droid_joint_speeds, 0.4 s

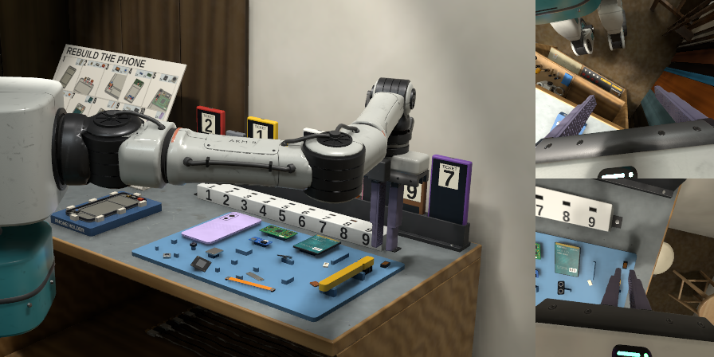R joints 102 102 -93 82 -94 98 16, 275 -673 59, 0 0 -100, -59 -80 0, 17. L joints 116 45 -88 121 -64 97 -102, 337 159 181, 0 0 -100, 0 100 0, 128. Torso joints 265. Camera -1168 -424 639, 95 -3 -31, -3 -100 1

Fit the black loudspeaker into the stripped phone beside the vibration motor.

[-0.08, -0.06, -0.12, -0.09, 0.05, -0.20, -0.05, 0.87, 0.00, 0.00, 0.00, 0.00, 0.00, 0.00, 0.00, 0.00, 0.000]
